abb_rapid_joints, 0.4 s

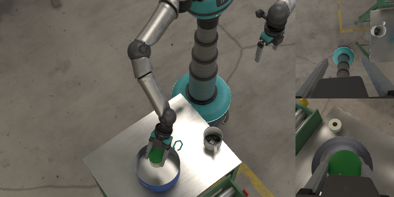R joints 87 74 -121 74 -117 48 -95, 393 -597 150, 20 -46 -87, -91 -42 1, 59. L joints 112 8 -90 79 111 -97 72, 397 -54 438, 0 0 -100, 0 -100 0, 80. Torso joints 420. Camera 956 -901 1803, -43 24 -87, 58 81 -7
T_ROB_R: MoveAbsJ [86.6,74.0,-121.3,73.6,-116.6,48.5,-95.3], vmax, fine, tool0;
T_ROB_R: g_MoveTo 58.9;
T_ROB_L: MoveAbsJ [111.9,7.8,-89.5,78.5,110.7,-97.5,72.3], vmax, fine, tool0;
T_ROB_L: g_MoveTo 80.0;
Set_torso [420.3];

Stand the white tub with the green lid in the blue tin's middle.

T_ROB_R: MoveAbsJ [75.7,66.2,-122.1,63.5,-114.8,38.9,-91.1], vmax, fine, tool0;
T_ROB_R: g_MoveTo 55.0;
